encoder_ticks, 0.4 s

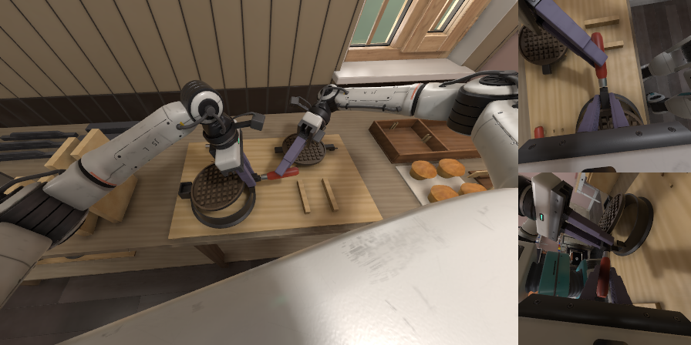R joints 83 51 -107 75 -27 86 -31, 398 -179 131, -47 75 -46, 36 -32 -88, 24. L joints 67 6 -69 88 -106 91 -29, 416 -93 112, -8 -28 -96, -97 25 1, 22. Torso joints 375. Base. Head -19 54. Camera 139 -24 534, 56 -19 -81, -32 -95 0
2990,2626,833,2900,1744,3023,1693,24,2813,2117,1260,3047,847,3085,1721,22,375,0,0,2048,1833,2663

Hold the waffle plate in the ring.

2990,2626,833,2898,1743,3024,1692,0,2814,2117,1259,3046,847,3085,1721,0,375,0,0,2048,1833,2663
